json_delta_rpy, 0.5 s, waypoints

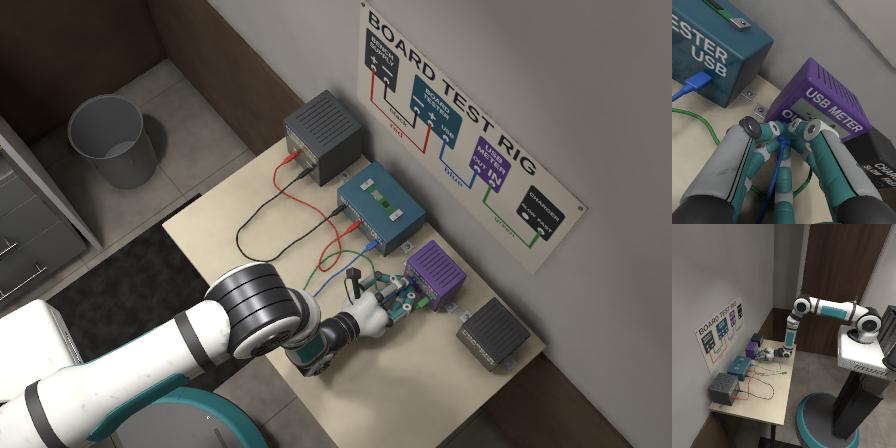R 712 17 43, 93 13 -34, 2 -96 -29, 10, tips 0 -14 146, 11 -3 145, 8 12 147, -7 9 146, -10 -3 147. Base. Camera 385 -274 1369, 20 33 -92, 85 -53 -1

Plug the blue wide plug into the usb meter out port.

{"arm": {"position": {"x": -0.4, "y": 0.2, "z": 0.8}, "grip": 0.08, "thumb": {"thumb_x": 0.0, "thumb_y": 21.2, "thumb_z": -14.0}, "index": {"index_x": -25.2, "index_y": 8.1, "index_z": -20.0}, "middle": {"middle_x": -18.1, "middle_y": -26.0, "middle_z": -23.0}, "ring": {"ring_x": 17.2, "ring_y": -23.2, "ring_z": -22.2}, "little": {"little_x": 29.1, "little_y": 9.1, "little_z": -23.1}}}
